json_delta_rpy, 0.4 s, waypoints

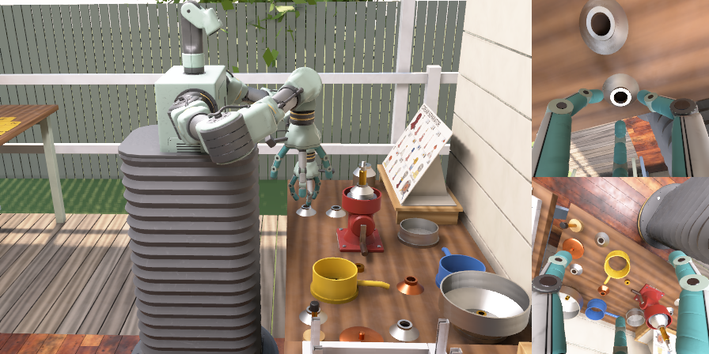R 338 -331 351, 0 0 -100, 0 100 0, 142, tips 0 -82 147, 71 41 147, -71 41 147. L 371 230 56, 0 0 -100, 20 -98 0, 56, tips 0 36 147, 32 -18 147, -31 -18 147. Base. Camera 301 -1629 861, -4 93 -36, 100 4 -1

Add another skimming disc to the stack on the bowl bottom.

{"right": {"position": {"x": -0.2, "y": -0.2, "z": 0.0}}, "left": {"position": {"x": 0.7, "y": -1.0, "z": -2.9}, "rotation": {"roll": 0.0, "pitch": -0.2, "yaw": 0.0}, "thumb": {"thumb_x": 0.0, "thumb_y": 0.1, "thumb_z": 0.0}, "index": {"index_x": 0.1, "index_y": -0.1, "index_z": -0.1}, "middle": {"middle_x": 0.0, "middle_y": -0.1, "middle_z": -0.1}}}
